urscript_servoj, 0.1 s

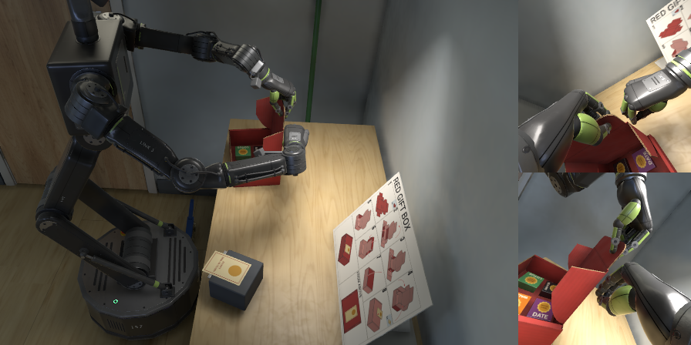R joints 55 27 -40 52 117 -70 -80, 604 -118 967, 11 58 -81, 18 79 59, 0, tips 15 41 124, 24 50 125, 6 49 125, -10 41 61, -22 41 55. L joints 77 0 -66 76 33 -91 62, 585 -73 1056, 7 -1 -100, -100 1 -7, 0, tips 14 -41 122, 24 -52 126, 1 -52 124, -10 -43 56, -22 -42 51. Torso joints 459. Base. Camera 360 -1264 1888, 9 74 -67, 99 -11 2
servoj([0.9626, 0.4678, -0.6965, 0.9025, 2.0459, -1.2271, -1.3938]) # right
rq_move(255) # right
set_thumb([0.015, 0.041, 0.124]) # right
set_index([0.024, 0.050, 0.125]) # right
set_middle([0.006, 0.049, 0.125]) # right
set_ring([-0.010, 0.041, 0.061]) # right
set_little([-0.022, 0.041, 0.055]) # right
servoj([1.3424, -0.0025, -1.1474, 1.3197, 0.5698, -1.5890, 1.0813]) # left
rq_move(255) # left
set_thumb([0.014, -0.041, 0.122]) # left
set_index([0.024, -0.052, 0.126]) # left
set_middle([0.001, -0.052, 0.124]) # left
set_ring([-0.010, -0.043, 0.056]) # left
set_little([-0.022, -0.042, 0.051]) # left
set_torso([0.459])
set_base([0.000, 0.000, 0.0000])

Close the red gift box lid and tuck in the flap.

servoj([0.9987, 0.4002, -0.7093, 0.8354, 2.0162, -1.2052, -1.3974]) # right
set_thumb([0.015, 0.044, 0.123]) # right
set_index([0.023, 0.049, 0.125]) # right
set_middle([0.006, 0.048, 0.124]) # right
set_ring([-0.011, 0.041, 0.061]) # right
set_little([-0.021, 0.041, 0.055]) # right
servoj([1.3225, -0.0022, -1.1602, 1.3126, 0.5695, -1.5799, 1.0842]) # left
set_thumb([0.019, -0.067, 0.109]) # left
set_index([0.020, -0.036, 0.118]) # left
set_middle([0.005, -0.039, 0.117]) # left
set_ring([-0.010, -0.042, 0.056]) # left
set_little([-0.021, -0.042, 0.051]) # left
set_base([0.000, 0.000, 0.0001])
